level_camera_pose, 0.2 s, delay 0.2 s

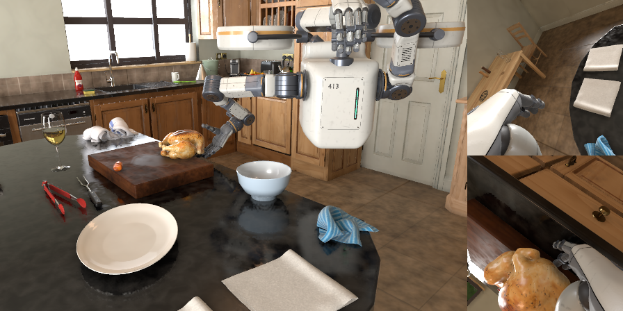R -151 410 1510, -87 -14 -47, -20 98 8, 96, tips -3 -16 118, 24 133 108, 4 111 125, -13 114 119, -31 112 97. L 250 34 931, 0 100 0, 9 0 100, 96, tips 15 12 123, 21 -106 124, 4 -106 125, -13 -107 122, -28 -104 102. Camera 511, -1 31 95, 100 2 0
R462602627413486453480598508096t500500500i500500500m500500500r500500500l500500500 L562509483500600500509500600096t500500500i500500500m500500500r500500500l500500500

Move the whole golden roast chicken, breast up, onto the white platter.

R457602624414479454474596505096t500499500m500501499l500500501 L563508483
